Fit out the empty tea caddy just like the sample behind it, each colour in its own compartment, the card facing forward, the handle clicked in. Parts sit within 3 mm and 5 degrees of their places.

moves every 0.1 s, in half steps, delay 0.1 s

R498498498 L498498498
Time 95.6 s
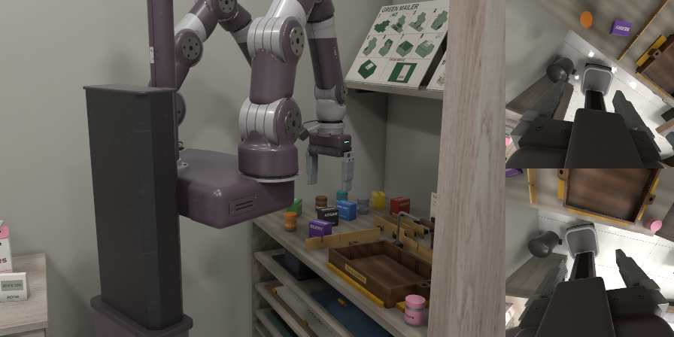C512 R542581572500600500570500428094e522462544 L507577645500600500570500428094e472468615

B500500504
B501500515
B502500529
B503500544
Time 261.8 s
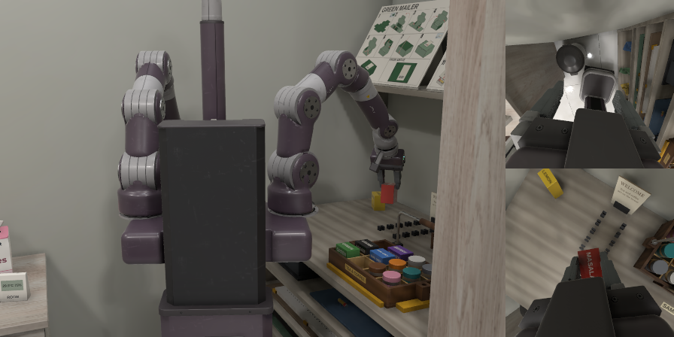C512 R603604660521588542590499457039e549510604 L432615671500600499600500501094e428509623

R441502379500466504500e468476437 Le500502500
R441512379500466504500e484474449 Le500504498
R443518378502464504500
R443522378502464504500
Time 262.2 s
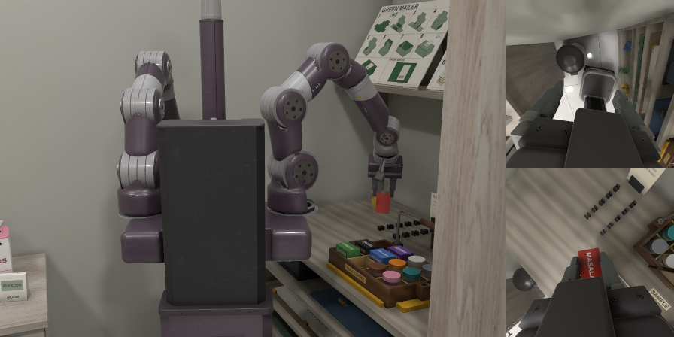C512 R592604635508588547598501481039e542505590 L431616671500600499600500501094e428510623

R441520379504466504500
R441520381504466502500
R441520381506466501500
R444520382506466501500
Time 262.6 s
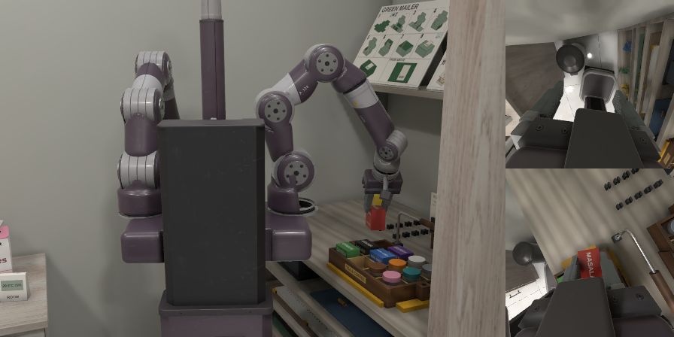C512 R579609607494586551600501509039e538506579 L431616671500600499600500501094e428510622

R444518382508466501500
R446518388508468501500
R456514409506474501500
R468510437504482502500
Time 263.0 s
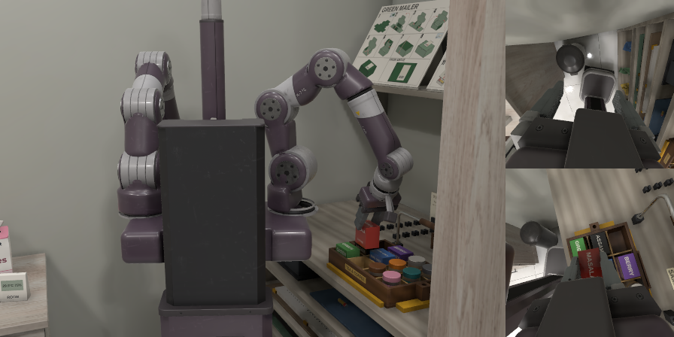C512 R569612587484582554596500528039e541508572 L431616671500600499600500501094e428510622

R483506467502490502500
hold
R498500498498498500500
R498500498
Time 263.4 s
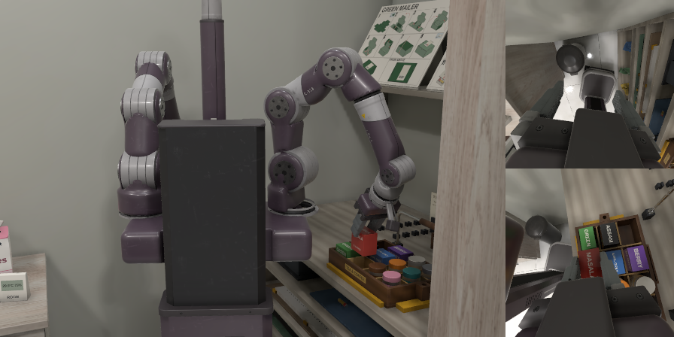C512 R566614581481582555594500534039e545508566 L432615671500600499600500501094e428510622

R498502498e510494495 Le500502500
R500512498498500500500e517500490
R500526496498500498500e527506486 Le500502500
R498546496e534524479
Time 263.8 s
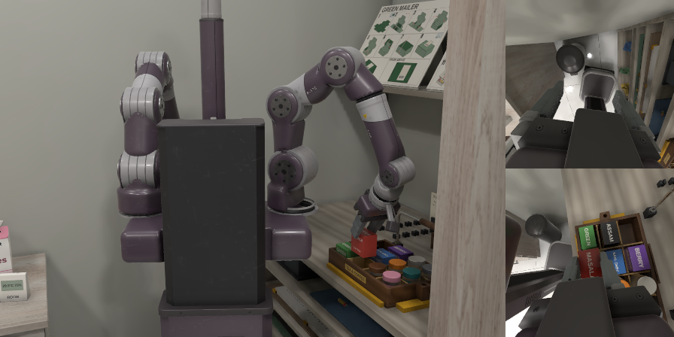C512 R566615581481582554594500534039e547507565 L431616671500600499600500501094e428510622

R498562496498500498500e542536474
R500562498
R500552500
R498534500500500498500
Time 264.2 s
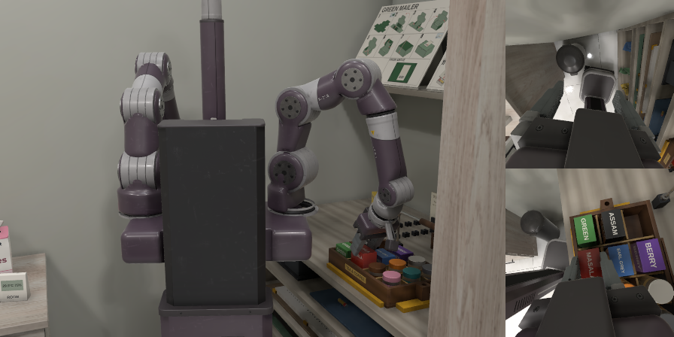C512 R566628580481583553594500534039e555514561 L432615671500600499600500501094e428510622

R498516498500500498507
R498504498
hold
hold
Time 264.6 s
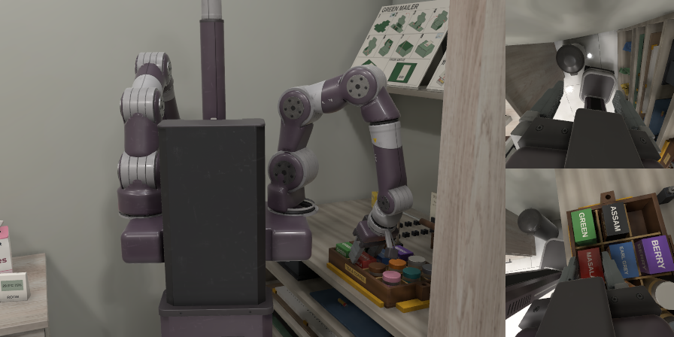C512 R566631580481583553594499534046e558518559 L432615671500600499600500501094e428510622

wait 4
R500500502
hold
hold
hold
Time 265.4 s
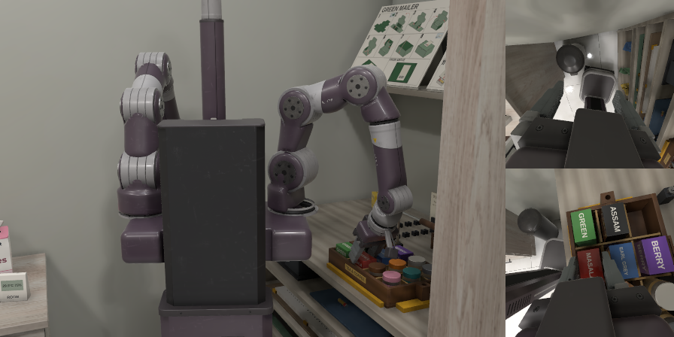C512 R566631580481583553594499534046e558518559 L432615671500600499600500501094e428510622

R500482500
R500466502
R504452518500502500500
R511450539498506500500
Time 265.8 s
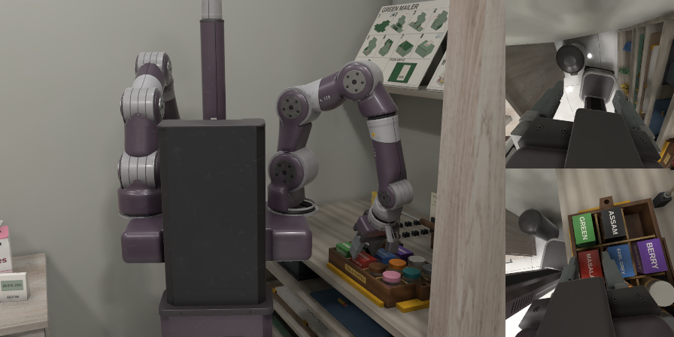C512 R567627581482583553594499534046e556515561 L432615671500600499600500501094e428510622

R522466570498510500500
R533486598498512500518
R538500611498514500500
R538504615498516500500
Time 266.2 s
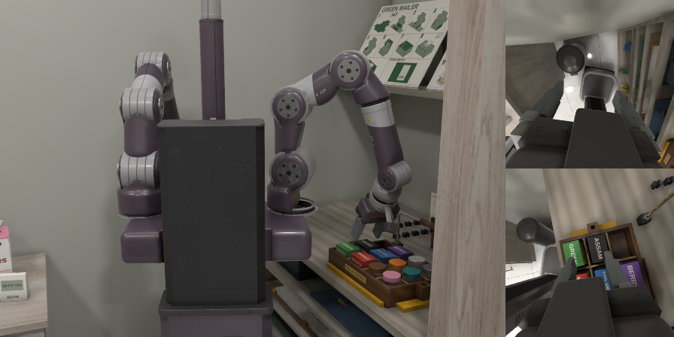C512 R572621597485584552596500527063e553510571 L431615671500600499600500501094e428510622

R538504615498518500500
R540502615498518498500
R540502617500516498500
R540502617500516498500
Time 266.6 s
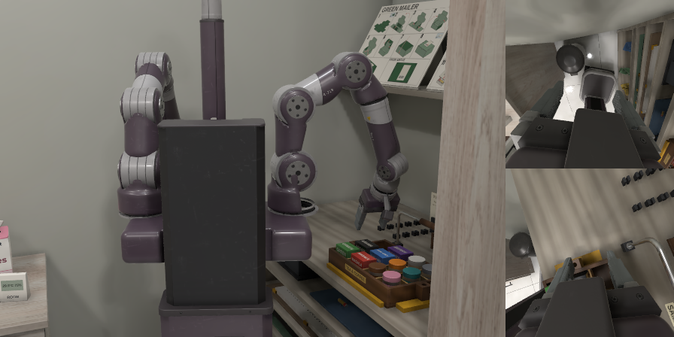C512 R580622621491586551599501516064e555511585 L432615671500600499600500501094e428510622

R540504617500518498500
R540504617500518498500
R540502615500516498500
R542502617500516498500
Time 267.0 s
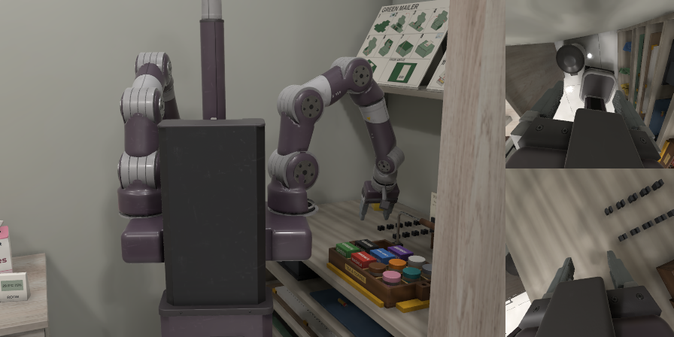C512 R589623646497586550600501505064e558514598 L432616671500600499600500501094e428510622

R542502617500518498500
R540502617502518498500
R540502617502516498500
R540502617502516498500
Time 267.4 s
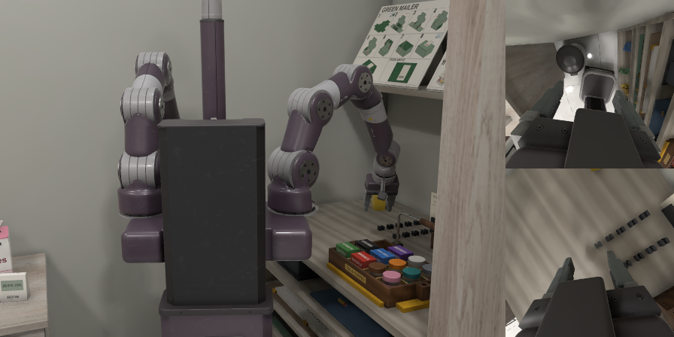C512 R597624670503587550600501493064e561519612 L432616671500600499600500501094e428510622

R540502615502516498500
R538502609502516498500
R530500586502514498500
R521498558502510498500
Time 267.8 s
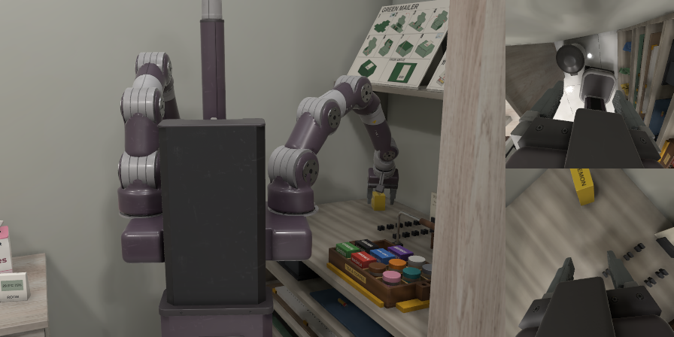C512 R606626695509587549598500482064e565529628 L432616671500600499600500501094e428510622

R511498529
hold
hold
R500496498
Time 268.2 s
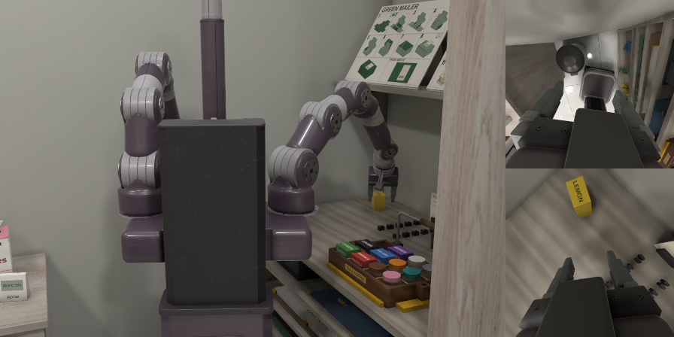C512 R607626699510587549598500480064e565531631 L432616671500600499600500501094e428510622

B500499501
B501495511
B504489528
B506483543
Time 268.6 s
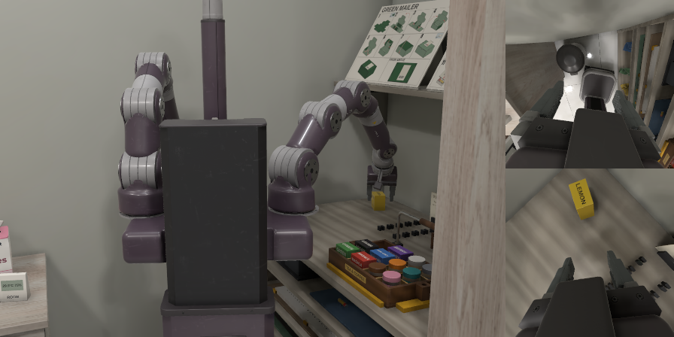C512 R605625702509586549598500482064e565531632 L430616670500600499600500503094e428510621

B506481546
B505484537
B503492520
hold
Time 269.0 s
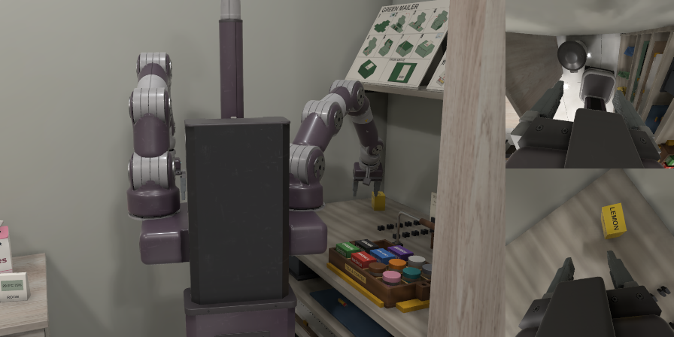C512 R596626719503587550600500493064e564531645 L426616668500600499599500514094e429510618

hold
hold
hold
hold
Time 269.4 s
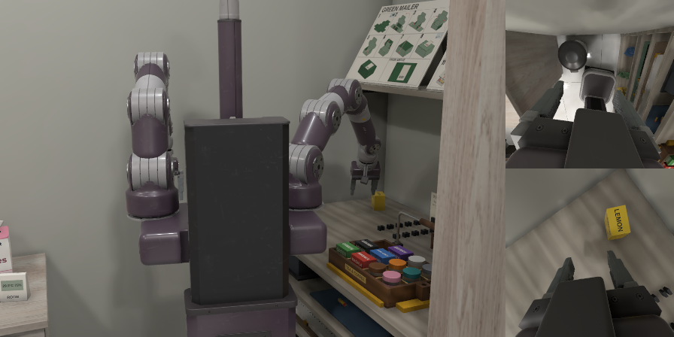C512 R595625719503587550600500494064e563531646 L425616667500600499599500515094e429510618

hold
hold
hold
R517496513
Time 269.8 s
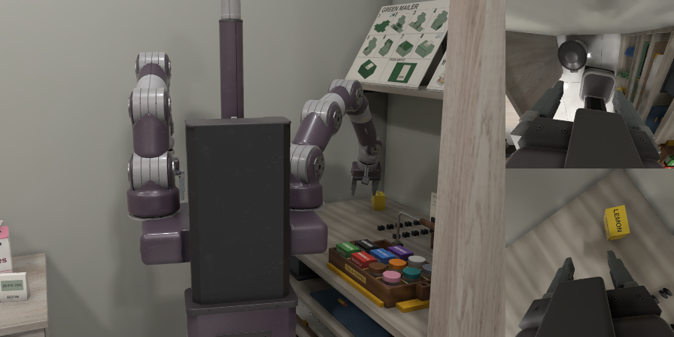C512 R595625719503587550600500494064e563531646 L425616667500600499599500514094e429510618

R541498533
R569498558
R587496573
R580496563
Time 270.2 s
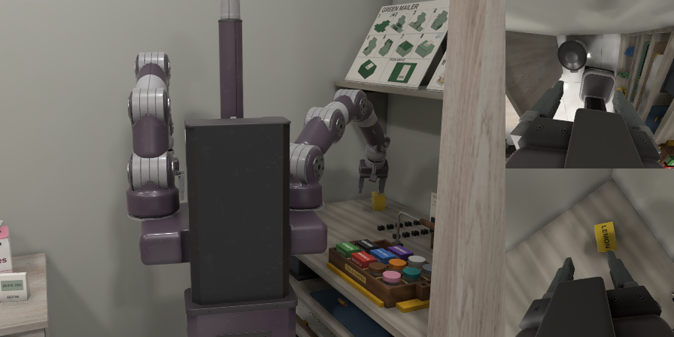C512 R608625730503587549600500494064e570545651 L425616667500600499599500514094e429510618

R558498543
R530496519
R508496505
hold
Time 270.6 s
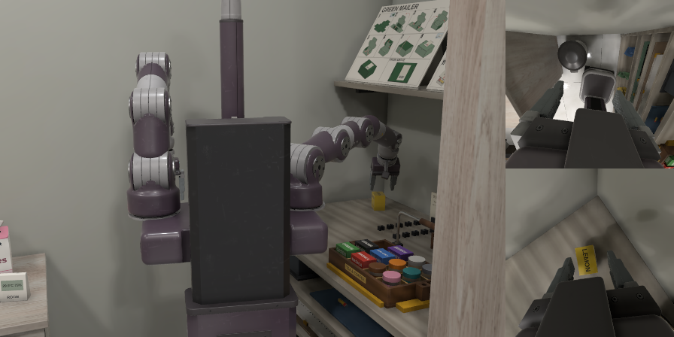C512 R616625736503587549600500494064e573560653 L425616667500600499599500514094e429510618

hold
hold
hold
R498496496
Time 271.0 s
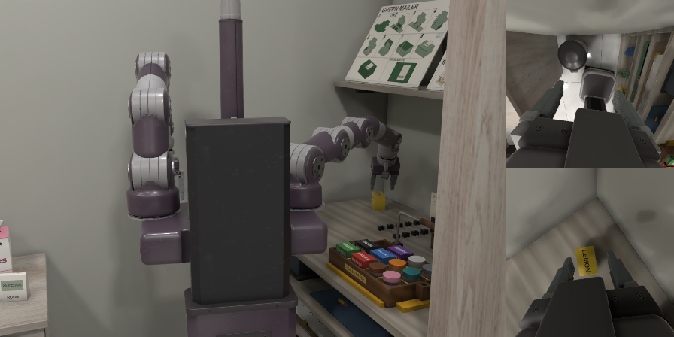C512 R616625736503587550600500494064e573560653 L425616667500600499599500514094e429510618

hold
hold
hold
R494504501
R488514503
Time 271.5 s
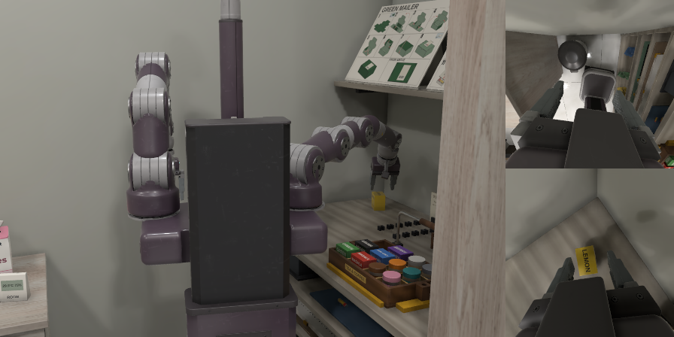C512 R616625736503587550600500494064e573560653 L425616667500600499599500514094e429510618

R484526505
R486530505500498500500
R492524503
R496514498
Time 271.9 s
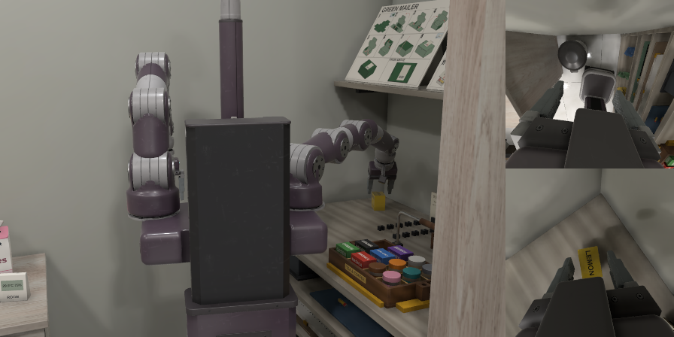C512 R613631738503587550600500495064e572565654 L425616667500600499599500514094e429510618

hold
hold
hold
R500498498500500500474
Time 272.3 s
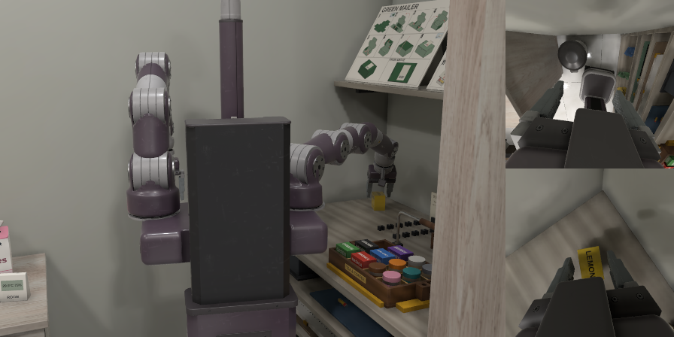C512 R613632738503587550600500495064e572565654 L425616667500600499599500514094e429510618

hold
hold
R498496496500500500497
hold
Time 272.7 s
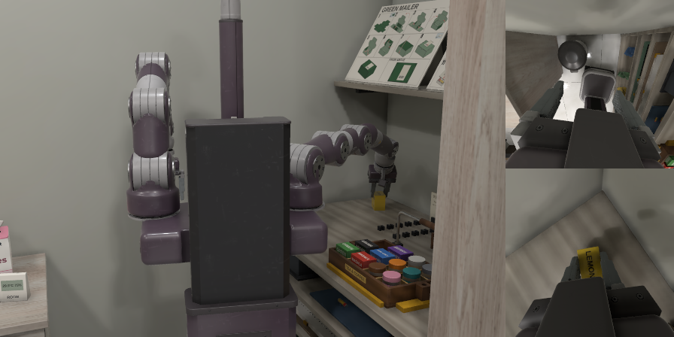C512 R613633738503587550600500495039e572566654 L425616667500600499599500514094e429510618

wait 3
R498480496
R498458496
R493432489
R488422475500498500500
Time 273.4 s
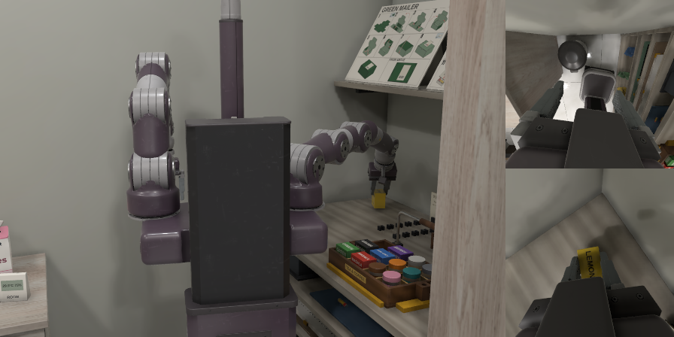C512 R614629738503587550600500495039e572562654 L425616667500600499599500514094e429510618

R477428446500494500500
R464448415500492500500
R454462392498490500500
R450470382498490502500
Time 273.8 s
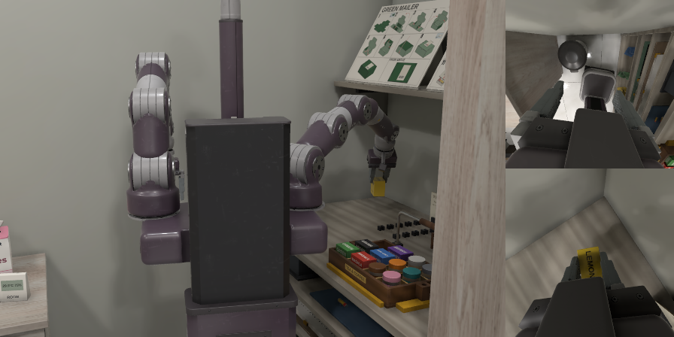C512 R610616728502586551600500498039e570539648 L425616667500600499599500514094e429510618

R449474378498488502500
R449476378498488500500
R449476380496488500500
R449476380496488502500
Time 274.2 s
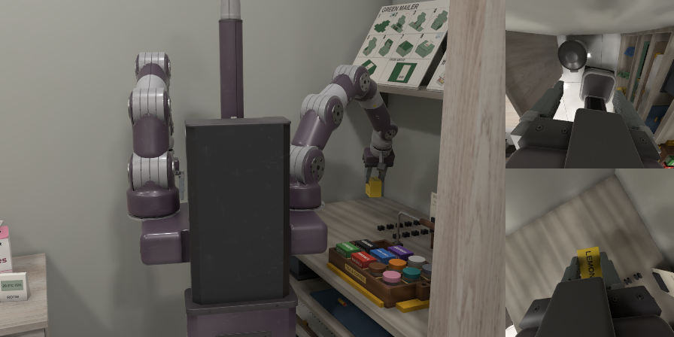C512 R600610704498586551600499505039e564518633 L425616667500600499599500514094e429510618

R451476380498488502500
R455480379498488502500
R465490379498488502500
R477500376498488502500
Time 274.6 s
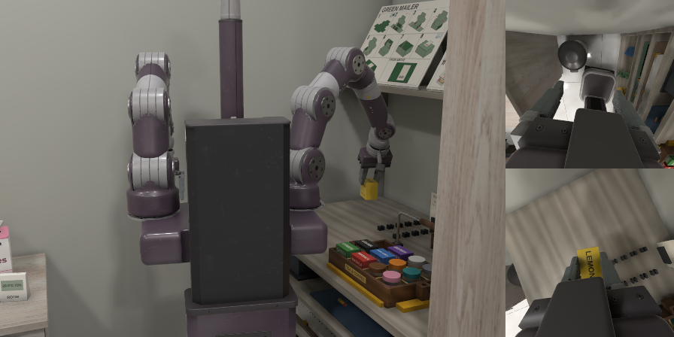C512 R591606680494587550599499512039e557507618 L425616667500600499599500514094e429510618

R487510375498488502500e495484444
R493516374498488500500e504490449
R495518372498488500500e508494449
R495518372498488502500e510500449
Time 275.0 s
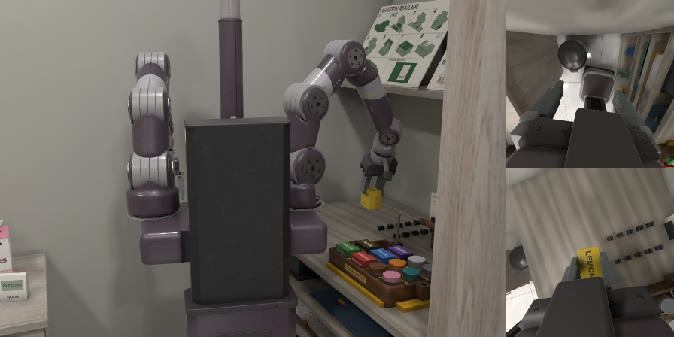C512 R588607654490587549598500520039e555503605 L425615667500600499599500514094e429510618

R497518372500488502500e516502448
R497518374500488500500e518504448
R497516376498490500500e518506448
R498516382498490500500e518510448
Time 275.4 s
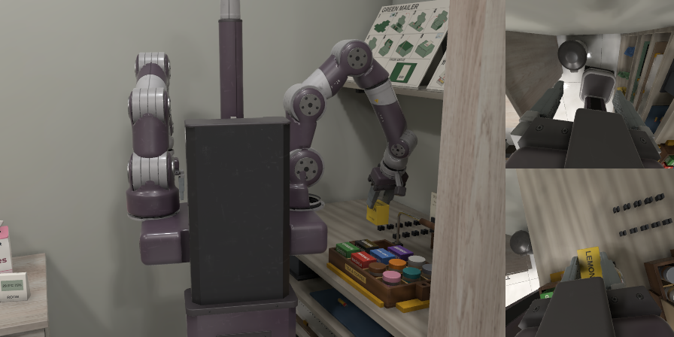C512 R587611625486586549596500529039e558504591 L425615667500600499599500514094e429510618

R498512406498492500500e514508457
R496510436498494500500e512508471
R497504466498496500500e507504485
R499502486e506502495
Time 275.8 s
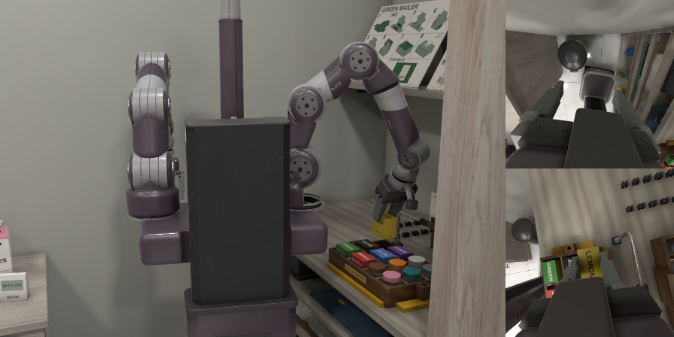C512 R587614608483586548594500533039e561505584 L425615667500600499599500514094e429510618

hold
hold
hold
hold
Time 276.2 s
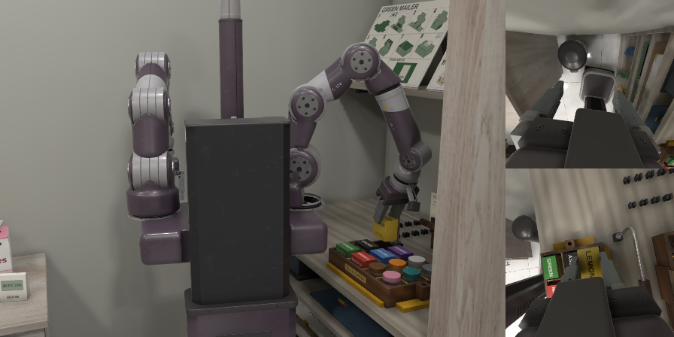C512 R587614607483586547594500534039e561505584 L425616667500600499599500514094e429510618

R498510500e498512502 Le501508494
R498524502498500498500
R498546502
R500560502
R500562500
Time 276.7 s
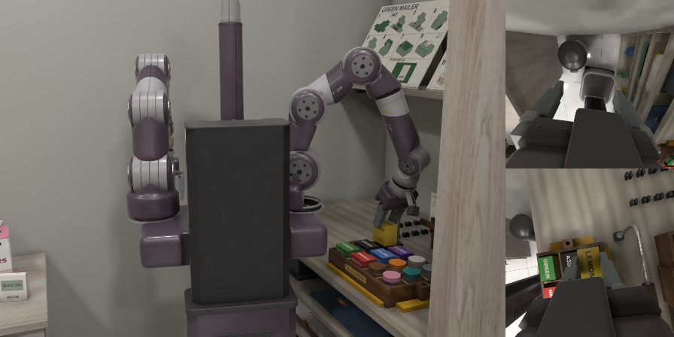C512 R587619608483587547594500534039e563509585 L425615667500600499599500514094e429511617

R500550500
R498532498
R496516498500500498507
hold
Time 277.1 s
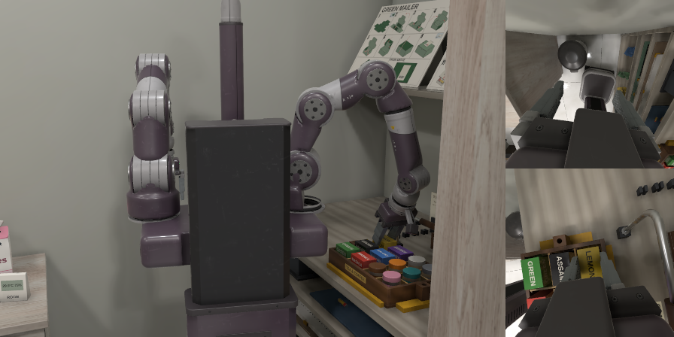C512 R587630608483587547594500534039e571516584 L425615667500600499599500514094e429511617

hold
hold
hold
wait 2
R500482500
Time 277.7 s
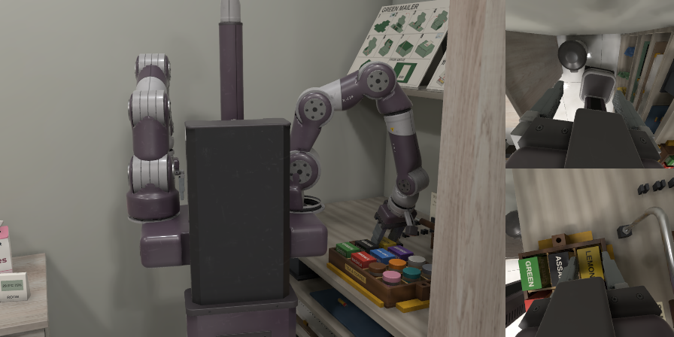C512 R587631608484587546594499534046e571516584 L425615667500600499599500514094e429511617

R500460500
R498430500
R498410504498502500500
R510412523496512500500
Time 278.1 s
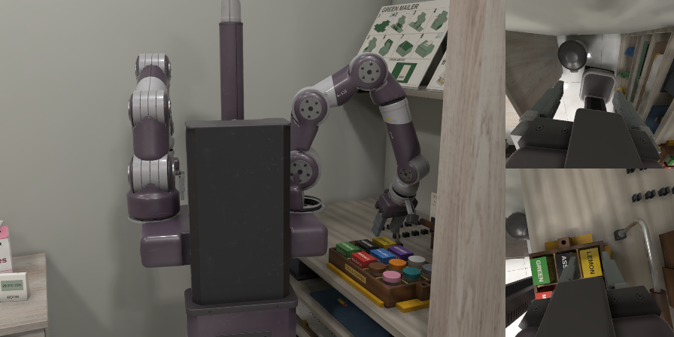C512 R587621608484587546594499534046e565511584 L425615667500600499599500514094e429511617

R524428548492524501500
R541452577490538501500
R555468598488548499540
R562474609490554499540
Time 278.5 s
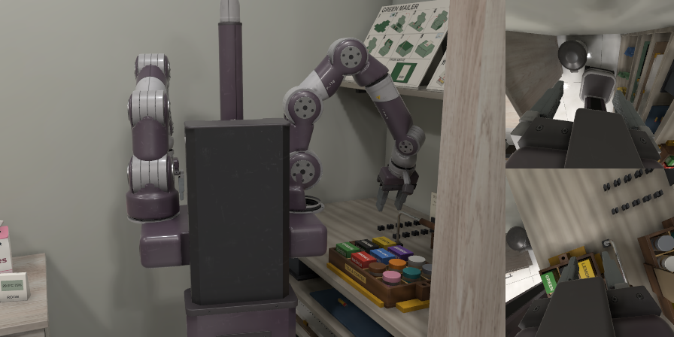C512 R593608620493590542599501514048e554502590 L425616667500600499599500514094e429511617

R562474611492556497530
R560476609495558494500
R564476609497558492500
R573486602501556492500
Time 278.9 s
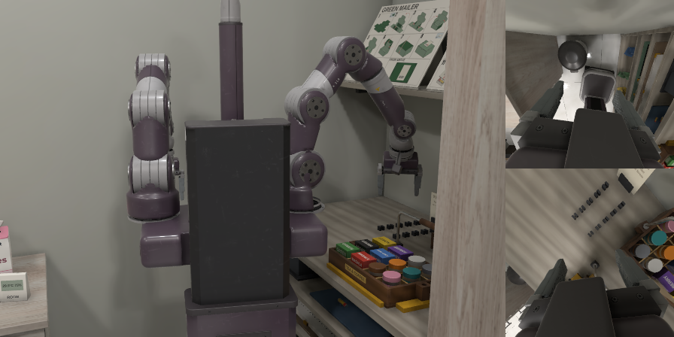C512 R606603643511593535597498474093e554501601 L425616667500600499599500514094e429511617

R585498595503556492500
R596512584507556491500
R603522577509556489500
R607526573511556487500
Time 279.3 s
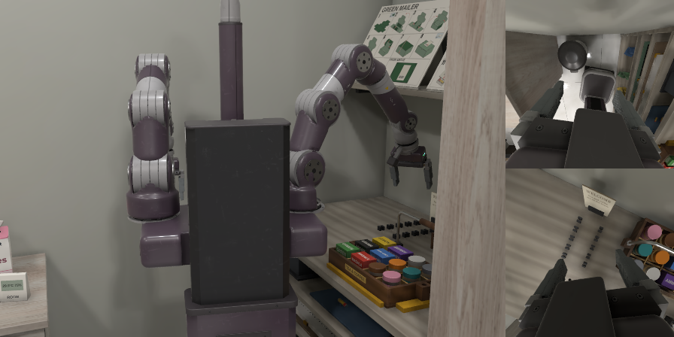C512 R624604661528591529579495438093e561506613 L425616667500600499599500514094e429511617

R607526573513556487500
R605526571517554486500
R600524566517550484500
R579518551515538487500
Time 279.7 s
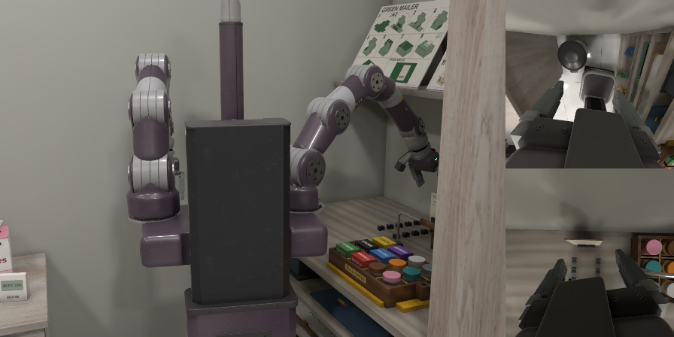C512 R646610676545586522549497413093e573520626 L425616667500600499599500514094e429511617

R553512536511526489500
R527504516507514493500
hold
hold
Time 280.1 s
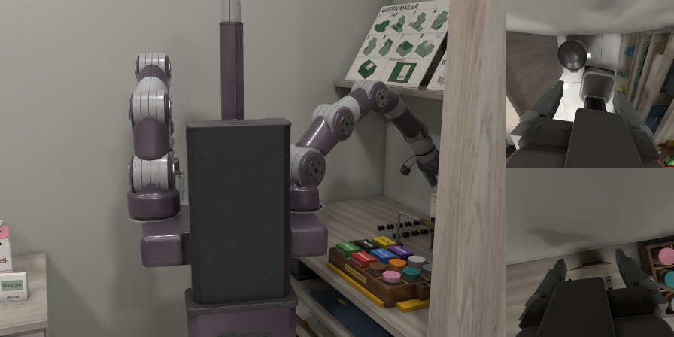C512 R656612683553583519534500406093e578531633 L425616667500600499599500514094e429511617

R498498498
R498498500500500498500
R496500500
R494502501500498498500
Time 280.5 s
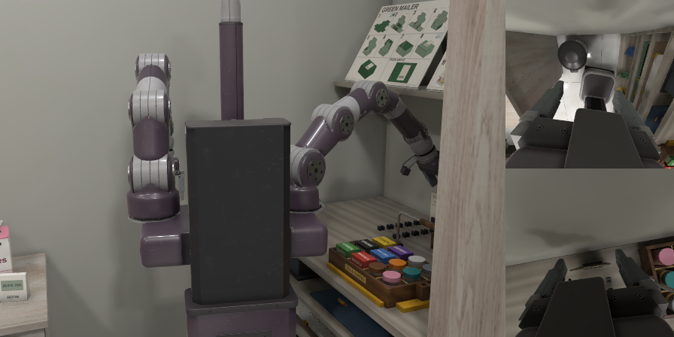C512 R656612683554582519534500406093e578531633 L425616667500600499599500514094e429511617

R492512501502498498500
R492522501502498496500
R494536501
R496544498500500500500
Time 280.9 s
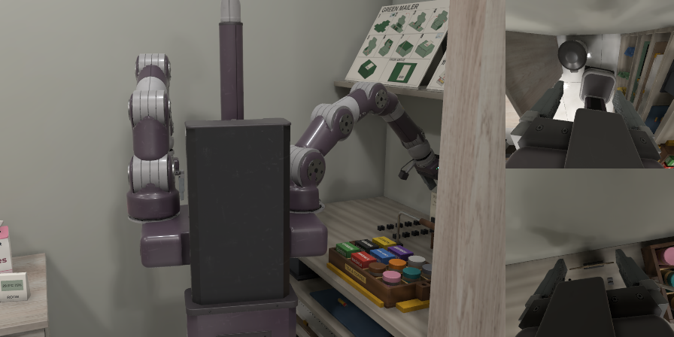C512 R655616684555581520535500406093e577532633 L425616667500600499599500514094e429511617

R498534498
R498522498
hold
R498500498
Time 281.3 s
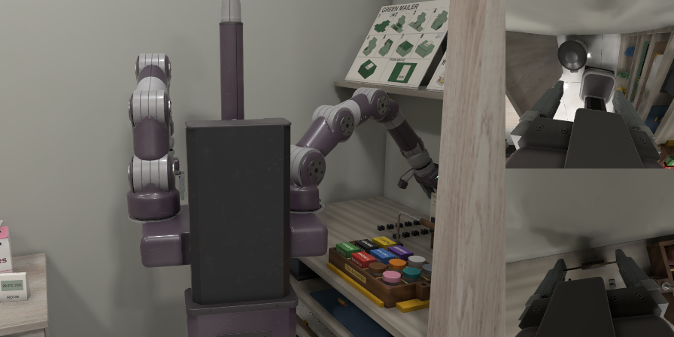C512 R655623684555581520535500406093e579536635 L425616667500600499599500514094e429511617

hold
R498498498500500500494
hold
R500496498500500500497
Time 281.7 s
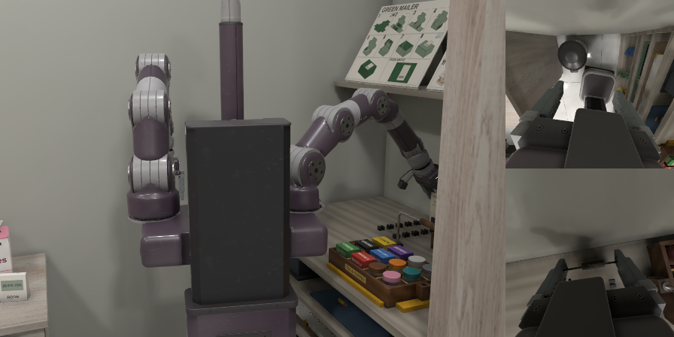C512 R655623684555581520535500406089e579537635 L425616667500600499599500514094e429511617

hold
hold
hold
R498488496
R498474496
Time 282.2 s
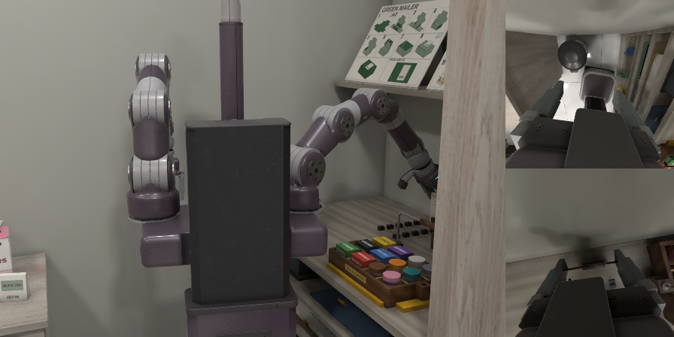C512 R655623684555581520535500406089e579537635 L425616667500600499599500514094e429511617

R496446496
R492422495
R469418487502500502500
R442430475504498504500
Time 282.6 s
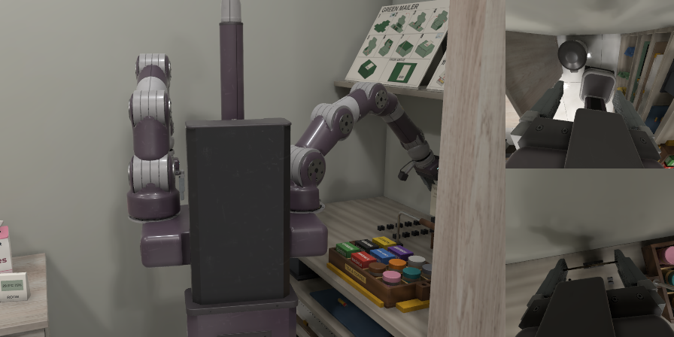C512 R654613683555581520535500406089e577531633 L425616667500600499599500514094e429511617

R410450462505498506500
R390466453507498507500
R379474448507496507500
R377476446509496509500
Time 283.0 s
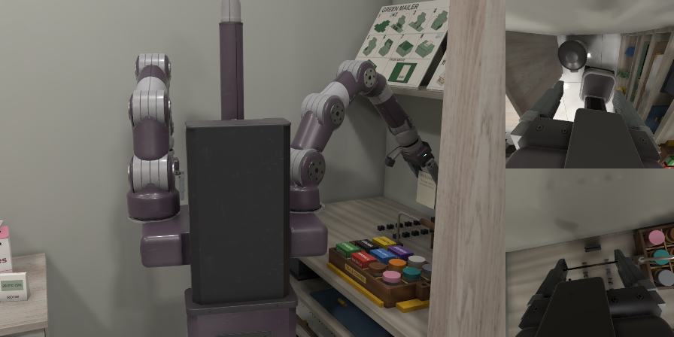C512 R638602677552582524536505407089e565515625 L425616667500600499599500514094e429511617

R375476449509496511500
R373478449509496513500
R373480449509496515500
R377480446509496515500
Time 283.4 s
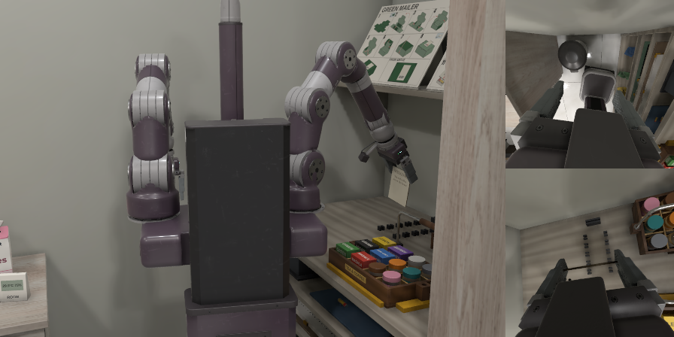C512 R613597667547583532538513409089e549503612 L425616667500600499599500514094e429511617

R398486437507496513500
R425494422
R469504402498502496500
R506510383491504489500
